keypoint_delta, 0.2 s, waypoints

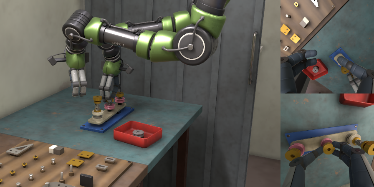R -101 482 1468, -8 98 -16, -41 -18 -90, 18, tips 0 -16 142, 12 20 146, -12 18 145. L -194 406 1274, 0 100 0, -32 0 95, 46, tips 0 32 130, 12 -31 131, -12 -31 131. Base. Camera 560, 1 30 95, 100 -2 0

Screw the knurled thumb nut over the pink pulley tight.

R510499487488497497478503544t500537476i500464481m500467482 L499500499503500495500500504t500500500i500500500m500500500 B500500500
